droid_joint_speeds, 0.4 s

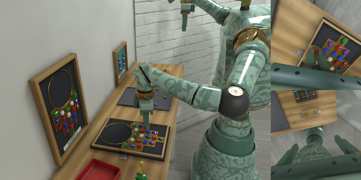R joints 126 31 -79 117 -101 126 -134, 333 -100 300, 0 0 -100, 0 -100 0, 110. L joints 49 70 -40 101 117 -120 -101, 438 443 43, -1 1 -100, -26 96 1, 12. Torso joints 323. Base. Camera 301 1080 558, 23 -84 -49, -97 -25 -4

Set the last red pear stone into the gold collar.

[0.00, 0.00, 0.00, 0.00, 0.00, 0.00, 0.00, 0.00, -0.05, -0.02, 0.01, -0.02, -0.06, 0.05, -0.06, 0.94, 0.000, 0.000, 0.000, 0.000]
